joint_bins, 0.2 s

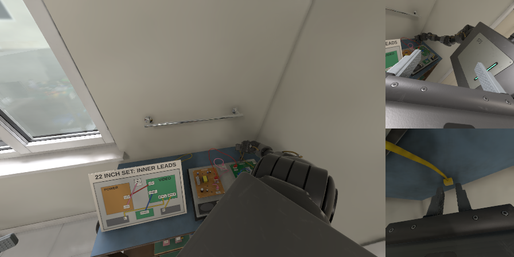R joints -16 54 9 62 -17 -29 -96, 330 -835 30, 34 -56 -75, 86 51 0, 24. L joints 40 52 -16 140 -43 37 -66, 309 128 534, -26 -96 -7, -90 21 38, 110. Torso joints 856. Base. Head -46 38. Camera 111 -62 785, 55 -57 -61, -72 -70 0

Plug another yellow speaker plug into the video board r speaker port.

135 126 122 119 131 133 124 56 128 128 128 128 128 128 128 255 128 128 128 128 128 128
